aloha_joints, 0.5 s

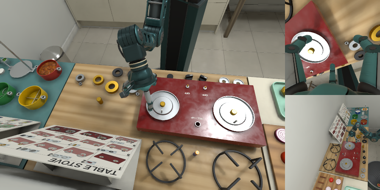R joints -21 23 111 25 -100 152, 470 200 112, 1 0 -100, -47 -88 -1, 123, tips 0 -69 153, 61 35 153, -60 35 153. Torso joints 709. Base. Camera 680 435 654, -33 -38 -87, -65 75 -8
[-0.370, 0.408, 1.938, 0.437, -1.748, 2.644, 0.83, 0.000, -0.069, 0.153, 0.061, 0.035, 0.153, -0.060, 0.035, 0.153, 0.709, 0.000, 0.000, 0.000]

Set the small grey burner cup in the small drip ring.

[0.035, 0.475, 1.816, 0.713, -1.923, 2.271, 0.60, 0.000, -0.057, 0.153, 0.043, 0.024, 0.153, -0.041, 0.024, 0.152, 0.709, 0.000, 0.000, 0.000]
